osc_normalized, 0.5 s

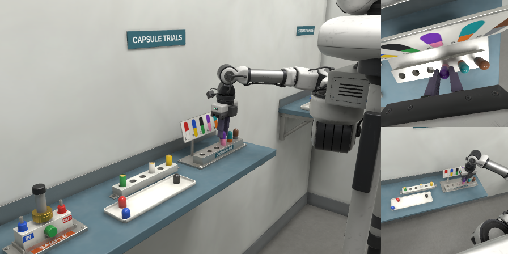R 668 -96 82, 6 0 -100, 2 -100 0, 21. Base. Camera -37 940 484, 61 -74 -29, -77 -64 0

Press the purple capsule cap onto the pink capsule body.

[-0.009, -0.002, -0.078, -0.003, 0.095, 0.000, 0.79, 0.000, 0.000, 0.000]
